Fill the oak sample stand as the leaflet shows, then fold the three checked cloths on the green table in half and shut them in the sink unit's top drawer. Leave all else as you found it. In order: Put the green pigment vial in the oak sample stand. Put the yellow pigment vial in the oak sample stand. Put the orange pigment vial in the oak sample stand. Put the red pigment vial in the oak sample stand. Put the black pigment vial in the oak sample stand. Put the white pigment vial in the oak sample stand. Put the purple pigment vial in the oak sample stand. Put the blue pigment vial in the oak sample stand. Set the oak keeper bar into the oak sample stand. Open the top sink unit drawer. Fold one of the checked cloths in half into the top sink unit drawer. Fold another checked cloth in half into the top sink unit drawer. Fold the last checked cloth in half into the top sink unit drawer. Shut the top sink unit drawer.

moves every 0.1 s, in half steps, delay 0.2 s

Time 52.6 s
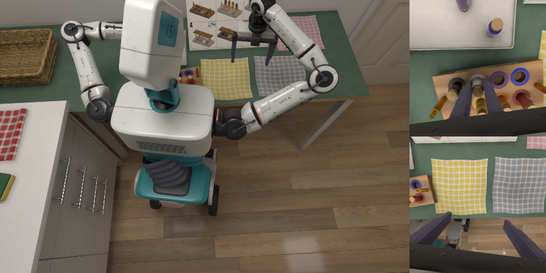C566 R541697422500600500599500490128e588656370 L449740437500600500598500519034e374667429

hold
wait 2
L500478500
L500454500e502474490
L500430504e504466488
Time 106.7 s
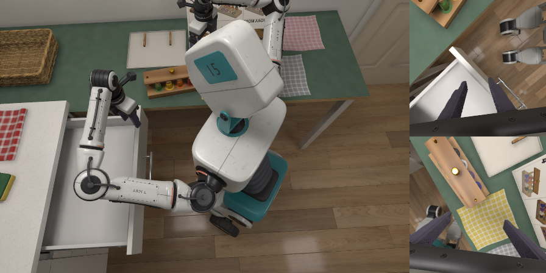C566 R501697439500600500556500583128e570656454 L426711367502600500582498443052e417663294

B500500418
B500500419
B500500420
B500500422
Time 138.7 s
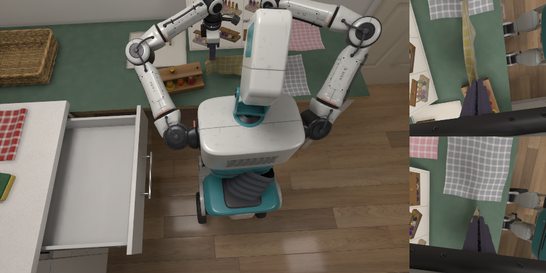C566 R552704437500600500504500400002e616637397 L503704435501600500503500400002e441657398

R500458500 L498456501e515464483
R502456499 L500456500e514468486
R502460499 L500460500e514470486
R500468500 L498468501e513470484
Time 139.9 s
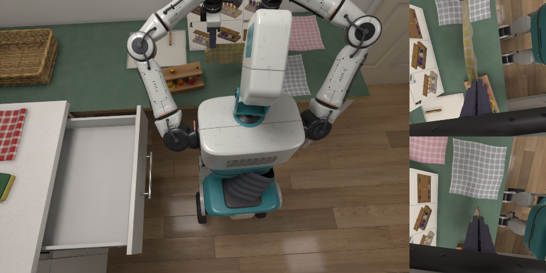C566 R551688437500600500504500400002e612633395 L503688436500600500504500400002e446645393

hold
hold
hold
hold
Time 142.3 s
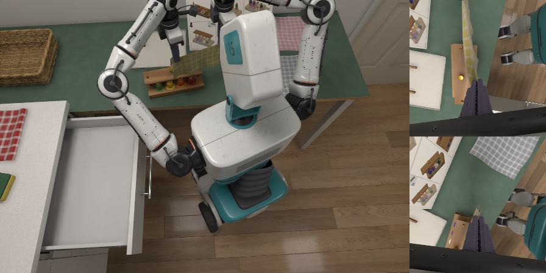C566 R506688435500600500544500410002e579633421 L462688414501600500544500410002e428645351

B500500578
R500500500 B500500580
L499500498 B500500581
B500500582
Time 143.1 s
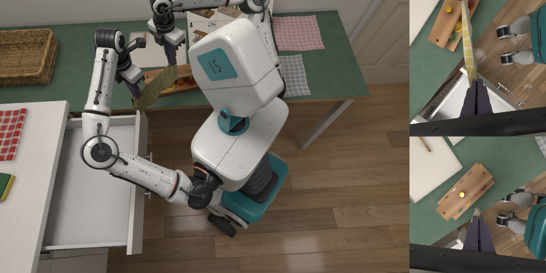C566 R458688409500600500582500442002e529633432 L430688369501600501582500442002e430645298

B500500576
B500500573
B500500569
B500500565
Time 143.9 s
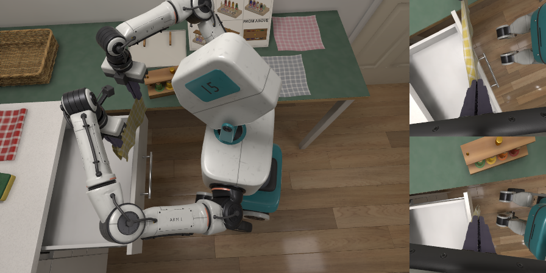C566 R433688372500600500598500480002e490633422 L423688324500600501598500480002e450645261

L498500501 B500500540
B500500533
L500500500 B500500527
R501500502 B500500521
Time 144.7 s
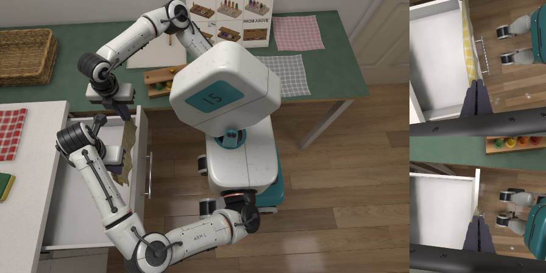C566 R426688352500600500600500499002e471633411 L426688303500600501600500499002e467645245

B530500500
B543500500
B552500500
B555500500
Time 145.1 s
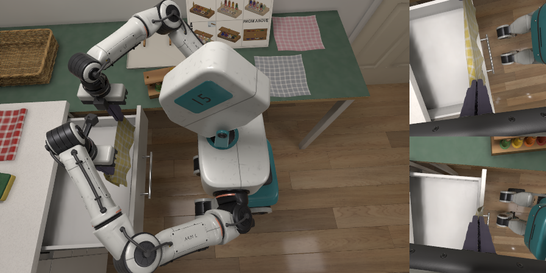C566 R415688351499600500600501499002e460633411 L414688303500600500600500499002e455645244

B552500500
R501500502 B544500500
B532500500
B517500500
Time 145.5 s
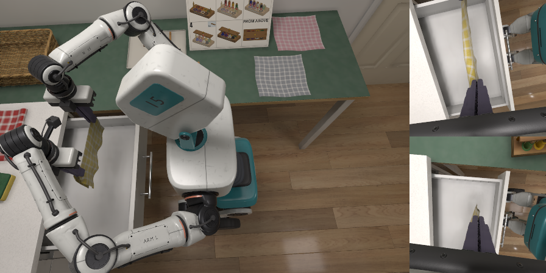C566 R393688350500600500600500499002e441633409 L393689302500600500600500499002e436645243

hold
hold
hold
hold
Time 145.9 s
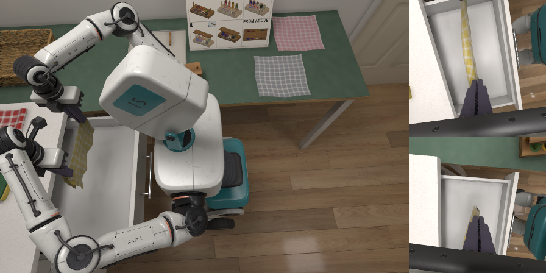C566 R387688350500600500600500499002e432633409 L387688301500600500600500499002e427645243

hold
hold
hold
R500500500 L500498500
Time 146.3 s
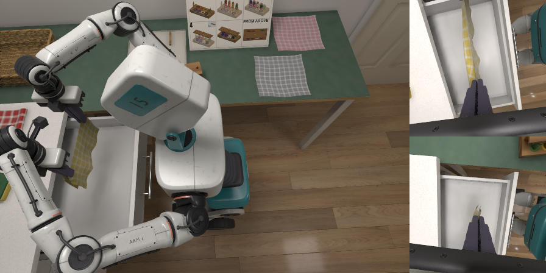C566 R387688350500600500600500499002e432633409 L387688301500600500600500499002e427645243

hold
hold
hold
hold
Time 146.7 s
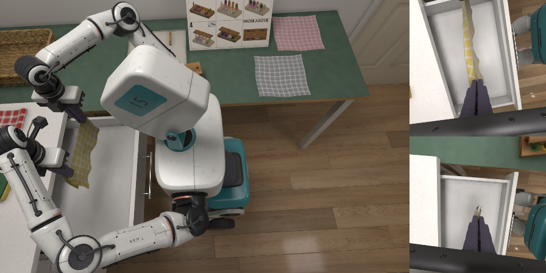C566 R387688350500600500600500499002e432633409 L387688301500600500600500499002e427645243

hold
hold
hold
hold
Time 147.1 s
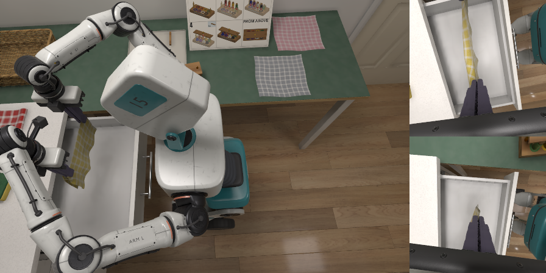C566 R387688350500600500600500499002e432633409 L387688301500600500600500499002e427645243

hold
hold
hold
hold
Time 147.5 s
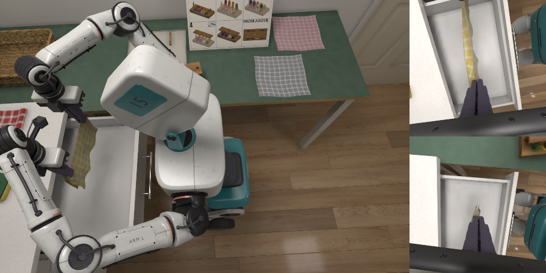C566 R387688350500600500600500499002e432633409 L387688301500600500600500499002e427645243

hold
hold
hold
hold
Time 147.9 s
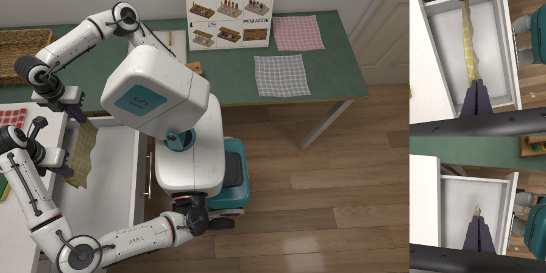C566 R387688350500600500600500499002e432633409 L387688301500600500600500499002e427645243

hold
hold
hold
hold
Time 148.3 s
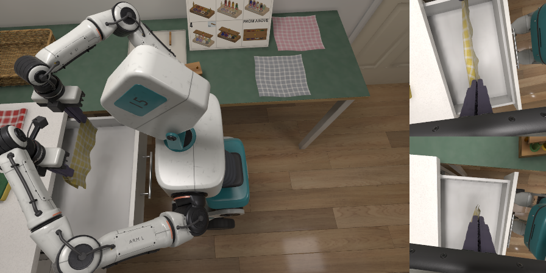C566 R387688350500600500600500499002e432633409 L387688301500600500600500499002e427645243

R496502495 L497502493
R490506487 L492506486
R482512473501498502500 L484512472501498502500
R476516462500498504500 L478516462
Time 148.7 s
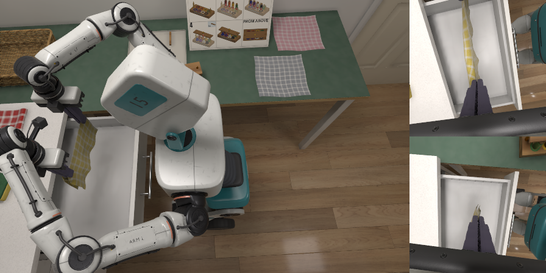C566 R386689348500600500600500499002e431633408 L386689300500600500600500499002e427646242

R470520454500498504500 L474518452499498503500
R466522449500498504500 L470522448498498505500
R463522446500498504500 L468524444500496504500
R464522444500496504500 L468522444499496503500e507514471
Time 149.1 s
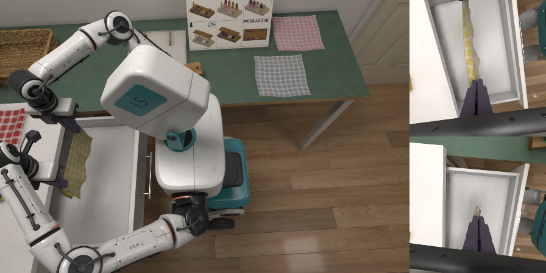C566 R380693339498600500600502501002e426635398 L380693290498600500600502501002e428650235

R464524445 L468522444497498503500e509512475
R463524446498498505500 L469522446498498505500e506516474
R463522446498498505500 L469522446500496504500e506518474
R463522446500498504500 L469522446500496504500e507516475
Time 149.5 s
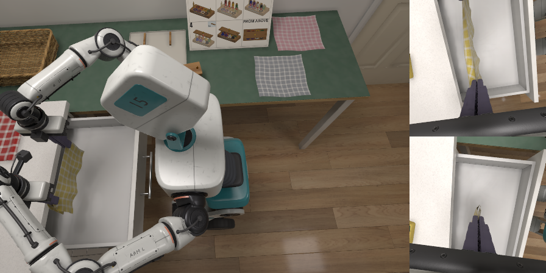C566 R371698326495600499600505503002e421640386 L373698278495600500600505503002e429653229

R463524446500496504500 L468522444e504518479
R463524446500496506500 L468524444499498503500e503516481
R464528450500498506500 L470528449498498505500
R467536453500498504500 L472536453498496505500
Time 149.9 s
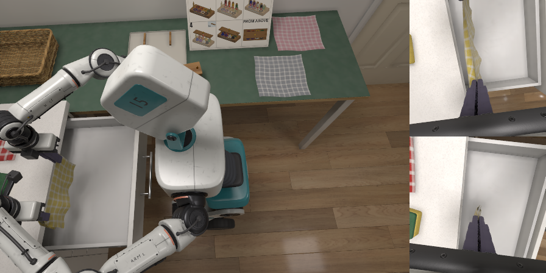C566 R363703314493600499600507505002e417646371 L366703266493600500600507505002e430657224

R471548462500498504500 L476548462
R478556472500498504500 L482556473500498504500
R486556486500500504500 L488556486
R493554494500500504500 L493552494499500503500e502518488
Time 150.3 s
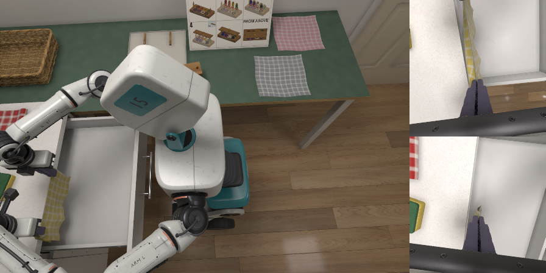C566 R357714306490600499599510507002e414655362 L360714257490600499599510506002e430663220

R496546500 L497546499e502514490
R496536502 L499536498501500502500e502514490
R498524501 L499524498e500506496
R498514501 L500516500e499504498
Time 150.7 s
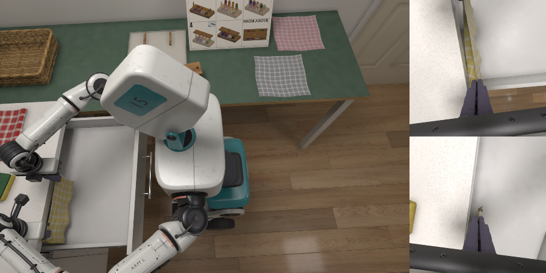C566 R356724305488599499599512507002e412658363 L359724256489599499599512506002e430667217

hold
R501502502
hold
hold
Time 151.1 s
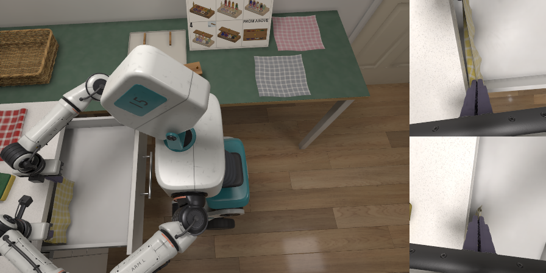C566 R356726305488599499599512507002e412658364 L359726256488599500599512506002e430667217

hold
hold
hold
hold
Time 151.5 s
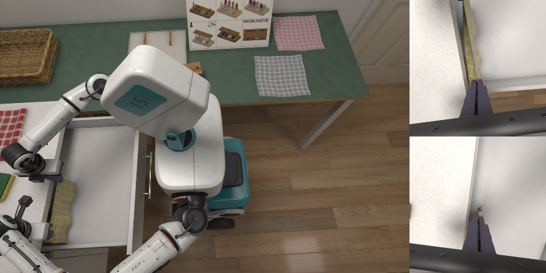C566 R356726305488599499599512507002e412658364 L359726256488599500599512506002e430667217

R500500500
hold
hold
R504506500499500503500 L504506500499500503500
R512512502500500504500 L509512501
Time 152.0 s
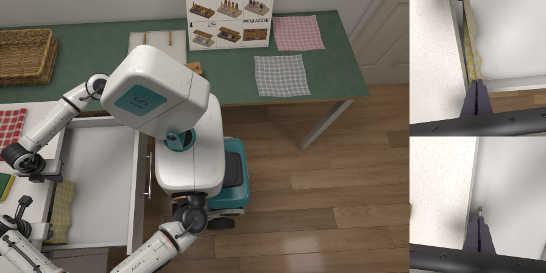C566 R356726305488599499599512507002e412658364 L359726256488599500599512506002e430667217

R519516503500500504500e507478517 L516518502500500504500
R520522502500500504500 L522524502500500506500
R522526502500500506500 L522526502500500506500
R523526503500500506500 L522526502500500504500
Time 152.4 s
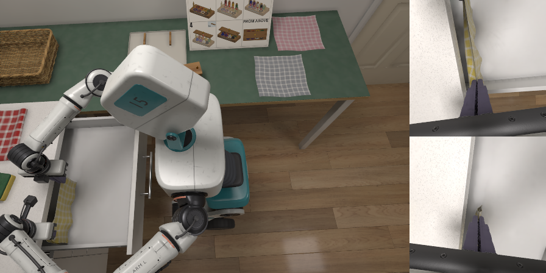C566 R359729305485599498599515506002e413654367 L362729257485599499599515506002e434669213

R522524502500500506500 L522526502500500504500
R522524502500500506500 L522524502500500506500
R524524501500500504500 L524524501500500506500
R525522503498500505500 L524524501500500504500
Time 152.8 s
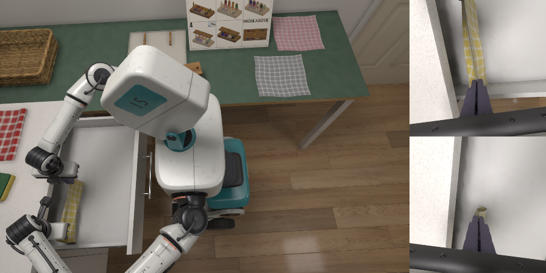C566 R364735305480598499598520506002e414651370 L367735257481598499598519506002e438672208

R525522503500500504500 L524524501500500504500
R525522503500500504500 L527522502500500504500
R527522502500500504500 L527522502500500504500
R528520504500500504500 L527520502500500504500
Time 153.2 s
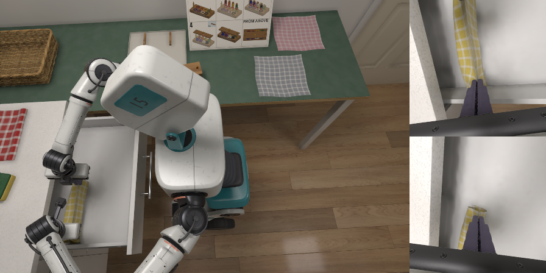C566 R369739306477597498597523506002e415649371 L372740257477597499597523506002e441674205

R528520504500500504500 L527520502500500504500
R528522504502500504500 L527520502500500504500e519502488
R527522502502500504500 L527522502500500504500
R525520503500500504500 L526520500500500504500
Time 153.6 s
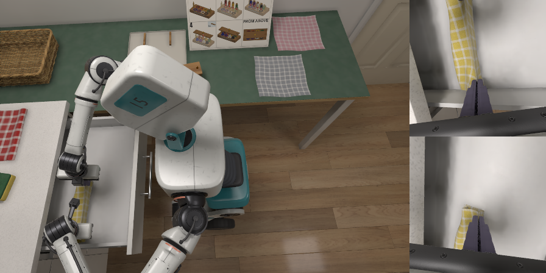C566 R375745306473596497596528506002e418646371 L379745258473596499596527506002e446676201

R525520503500500504500 L526522500499498503500
R528522504500500504500e507496491 L527520502499500503500
R528522504500500504500e500502496 L527520502500500504500
R527520502500500504500e500502496 L527520502500500504500
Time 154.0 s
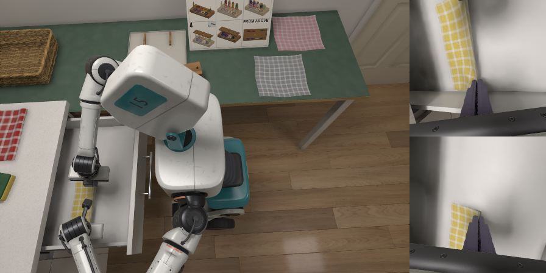C566 R381750306469595498595531506002e420644368 L384750258470595498595530506002e450678198

R523518503e501500493 L524520501499500503500
R520514502501500502500e500502494 L520516500499500503500
R514512503502500504500e495506498 L513512501
R509508501e494508500 L508508499
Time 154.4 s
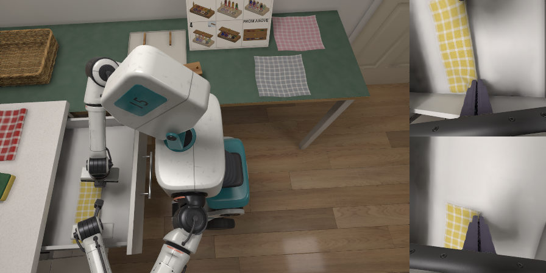C566 R387754307467594497594533506002e420644367 L390754258467594498594533506002e453681196

R504504500 L504504498
hold
hold
R498500501500500500518 L500500500501500502518
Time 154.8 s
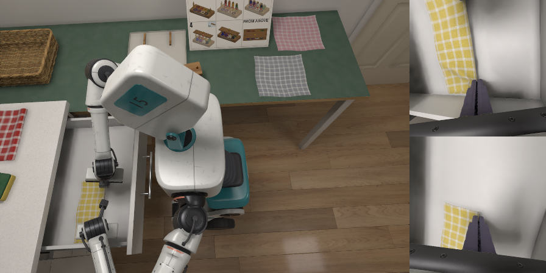C566 R389755307465594497594535506002e419645367 L392755258466594498594534505002e453681196

hold
hold
hold
hold
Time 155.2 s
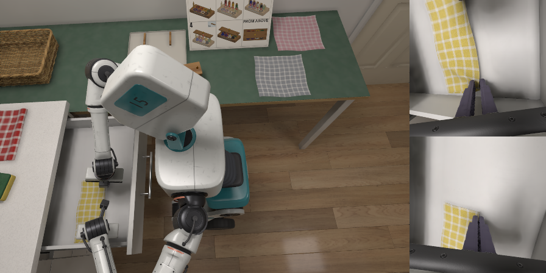C566 R389755307465594497594535506002e419645368 L391755258465594499593535505020e454681196

hold
hold
hold
R508498499 L504498500
R511490500499500498503 L509490501499500498503
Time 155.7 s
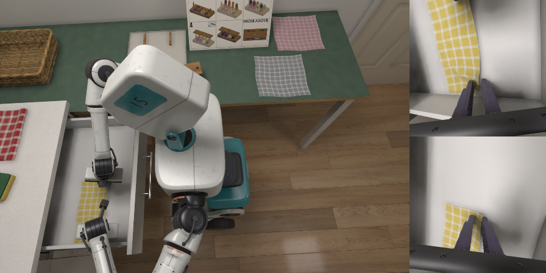C566 R388755307465594498593535506020e419645368 L391755258465594499594535505020e454681196

R513472499 L511474500
R513458501501500497507 L513460499499500498507
R511446500501500491500 L509446501500500489500
R506436500501502482505 L503434501501500482505
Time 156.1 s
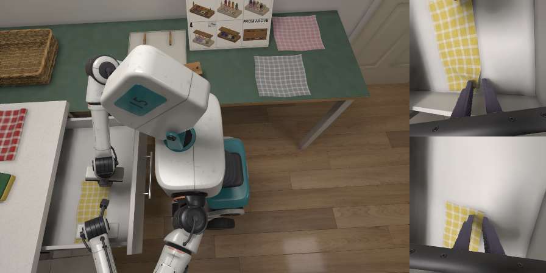C566 R391749307466594497594534506027e420642370 L394749258466594498594534505027e456680195

R500428504502502478500 L498428505502500480500
R498428512502500478505 L496428512502502478505e470456526
R494436526501500482500 L493434529500502480500
R487444542502502484503 L486442545500500485503
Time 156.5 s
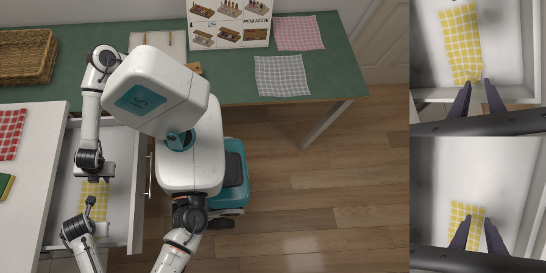C566 R391734308481598498598520506037e419642379 L394734260481598499598519505037e451672199

R484454554501502487500 L484454554501500487500
R482464562501500491504 L482464562501500491504
R479468565501500493500e506494552 L479468565500500494500
R479470565501500493503 L479470565501500493503
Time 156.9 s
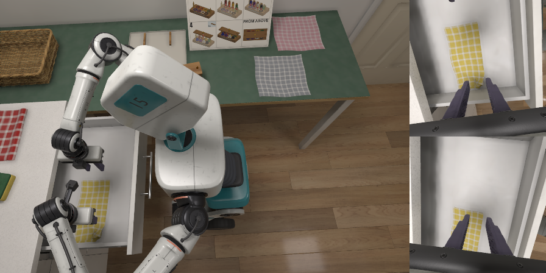C566 R388723320490600498599510505044e418642391 L391723271491600500599509505044e439664210

R479470565501500493500 L481470564501500493500
R482470566503500492503 L479470565501500493504e461474564
R483470563503500492500 L481470564501500493500e466474564
R483474559501500493500 L483472559500500496500
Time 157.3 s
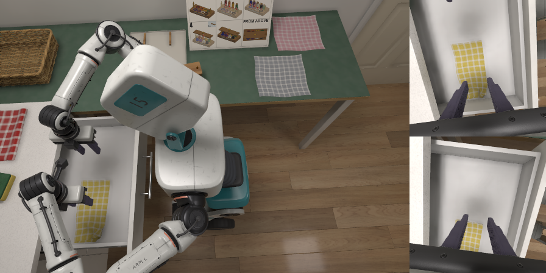C566 R384717333495600499600505505051e420642400 L387717284496600500600504505051e431660220

R485480543 L487480542501500497500
R492488527501500497500 L492490527501500497500
R496494512 L496496512
hold
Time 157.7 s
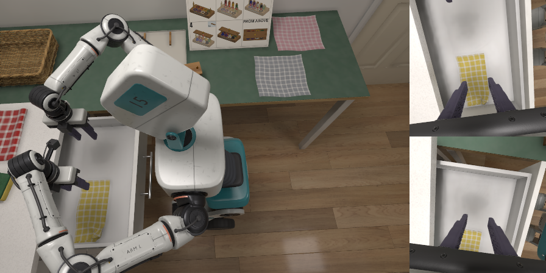C566 R381711345500600499600500505050e421644409 L384711296501600500600499505051e424655234

hold
hold
B497500500
B490500500
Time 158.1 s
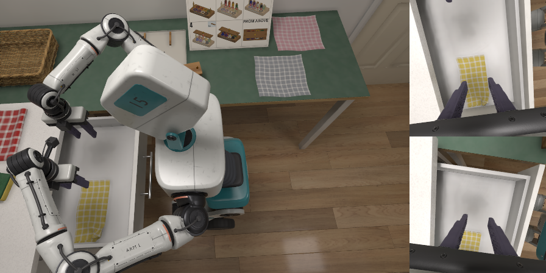C566 R381711345500600500600500505050e421644409 L384711297501600500600499505051e424655234

B480500500
B469500500
B460500500
B452500500
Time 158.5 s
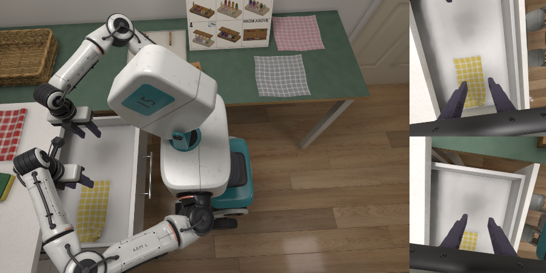C566 R389711346501600500600499505050e430644409 L392711297501600500600499505051e433655235

B445500501
B440500501
B437500500
B436500500
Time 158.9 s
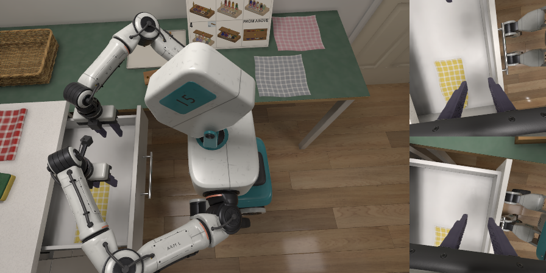C566 R413711347500600500600500506050e453644411 L416711298501600500600499505051e457655236

B435500500
B437500500
B440500500
B445500501
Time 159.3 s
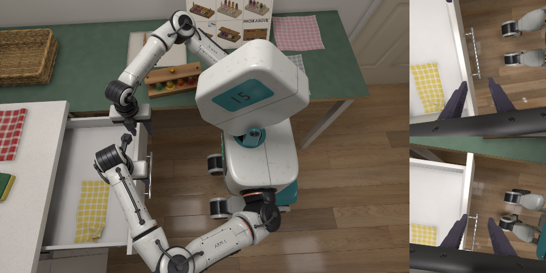C566 R443711348500600500600500506050e482644412 L445711300501600500600499505051e486655238

B451500501
B459500500
B468500500
B478500500
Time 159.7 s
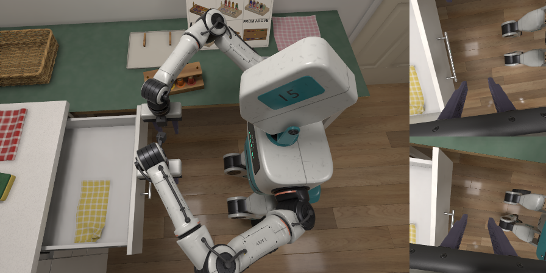C566 R465711350500600500600500506050e505644414 L468711301500600500600500505051e508655239

B488500500
B496500499
B500500495
B500500488
